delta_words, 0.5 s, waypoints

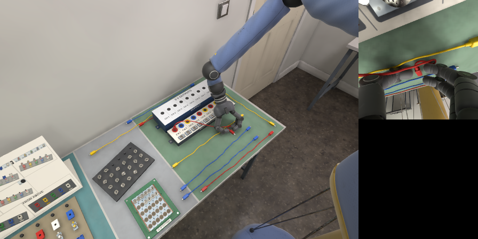R 247 909 625, 34 82 -46, 92 -21 32, 20, tips 0 -22 159, 15 20 159, -15 21 160. Base. Camera 921, -3 79 62, 100 4 0

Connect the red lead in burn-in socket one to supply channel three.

R right 2 down 2 near 2 cw 1 open 1t500499500i500502501m500501500 B500500500
